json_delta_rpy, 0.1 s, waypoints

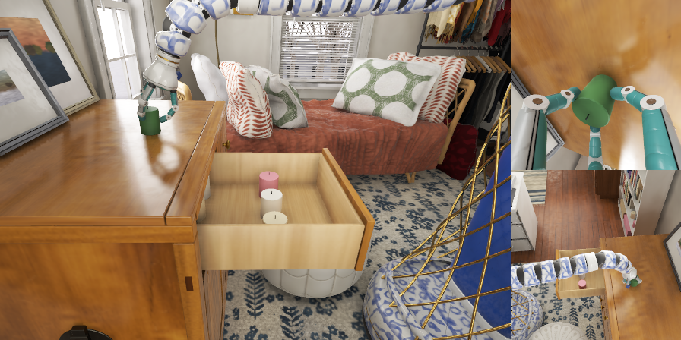R 1060 -97 914, 41 4 -91, -66 70 -26, 52, tips 0 -34 146, 29 16 146, -31 16 146. Camera 783 682 1141, -3 -89 -46, -100 3 2

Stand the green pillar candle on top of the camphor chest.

{"arm": {"position": {"x": 0.9, "y": 0.8, "z": -1.2}, "rotation": {"roll": 0.1, "pitch": 0.0, "yaw": 0.1}, "grip": 0.40, "thumb": {"thumb_x": 0.0, "thumb_y": -3.9, "thumb_z": -0.1}, "index": {"index_x": 3.4, "index_y": 1.4, "index_z": 0.0}, "middle": {"middle_x": -3.1, "middle_y": 2.3, "middle_z": -0.1}}}
